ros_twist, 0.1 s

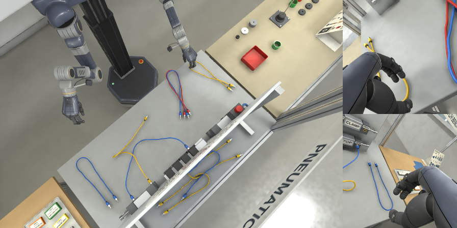R 414 -458 1151, 22 -17 -96, 73 -62 28, 27, tips 15 26 125, 24 68 126, 6 68 125, -10 40 66, -22 39 60. L 473 258 890, 3 0 -100, -100 1 -3, 40, tips 15 -19 125, 24 -74 125, 6 -74 125, -10 -41 66, -21 -39 59. Base. Camera 892 -277 2173, -18 16 -97, 67 74 0

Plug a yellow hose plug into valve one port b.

right_twist: {linear: {x: 0.000, y: 0.000, z: 0.000}, angular: {x: 0.00, y: 0.00, z: 0.00}}
right_gripper: {position: 0.027}
right_thumb: {thumb_x: 0.000, thumb_y: 0.000, thumb_z: 0.000}
right_index: {index_x: 0.000, index_y: 0.000, index_z: 0.000}
right_middle: {middle_x: 0.000, middle_y: 0.000, middle_z: 0.000}
right_ring: {ring_x: 0.000, ring_y: 0.000, ring_z: 0.000}
right_little: {little_x: 0.000, little_y: 0.000, little_z: 0.000}
left_twist: {linear: {x: -0.020, y: -0.003, z: 0.158}, angular: {x: 0.00, y: 0.00, z: 0.00}}
left_gripper: {position: 0.040}
left_thumb: {thumb_x: 0.000, thumb_y: 0.000, thumb_z: 0.000}
left_index: {index_x: 0.000, index_y: 0.000, index_z: 0.000}
left_middle: {middle_x: 0.000, middle_y: 0.000, middle_z: 0.000}
left_ring: {ring_x: 0.000, ring_y: 0.000, ring_z: 0.000}
left_little: {little_x: 0.000, little_y: 0.000, little_z: 0.000}
cmd_vel: {linear: {x: 0.000, y: 0.000}, angular: {z: 0.00}}
